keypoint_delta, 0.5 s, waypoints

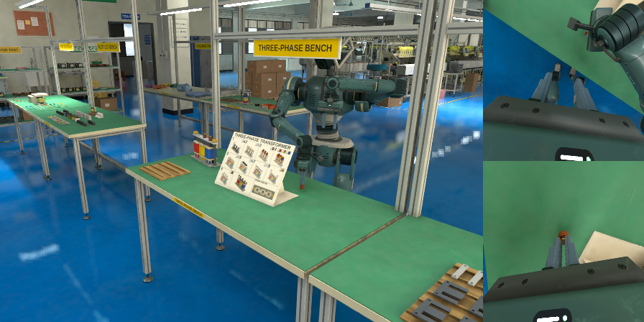R 304 656 1719, 0 100 0, -25 0 -97, 8. L 431 382 1769, 0 100 0, -88 0 48, 43. Base. Camera 1506, 0 30 95, 100 0 0

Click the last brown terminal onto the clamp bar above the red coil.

R376399625506501490495501511 L500500500 B500500500
